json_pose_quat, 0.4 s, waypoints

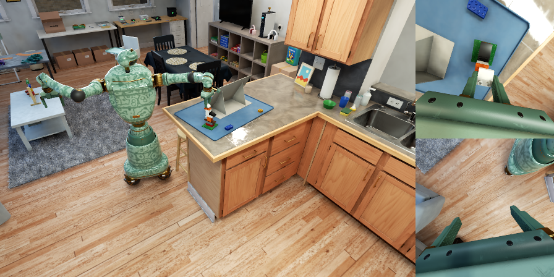R 207 -567 180, 0 0 -100, 0 100 0, 110. L 508 555 192, 0 0 -100, 65 -76 0, 31. Base. Camera 2077 141 1098, -77 21 -60, 25 97 0
{"right": {"position": [0.207, -0.567, 0.180], "rotation": [0.001, 0.000, -1.000, 0.000], "gripper": 0.110}, "left": {"position": [0.508, 0.555, 0.192], "rotation": [0.000, -0.938, -0.346, 0.001], "gripper": 0.031}, "base": [0.000, 0.000, 0.000]}

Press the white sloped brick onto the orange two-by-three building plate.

{"right": {"position": [0.208, -0.567, 0.180]}, "left": {"position": [0.502, 0.562, 0.180], "rotation": [0.002, -0.938, -0.347, 0.002], "gripper": 0.000}}
